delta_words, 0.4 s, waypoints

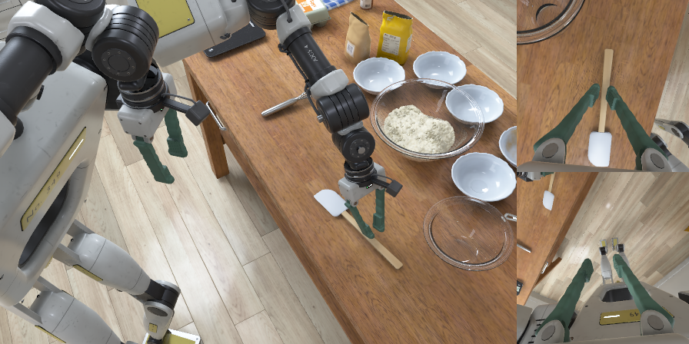R -210 655 534, 0 100 0, -31 0 -95, 42. L 177 1046 616, 21 93 -32, -84 0 -54, 14. Camera 1087, -7 79 61, 100 9 0

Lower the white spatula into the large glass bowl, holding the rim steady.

R left 1 L left 26 down 7 away 24 ccw 4 open 27
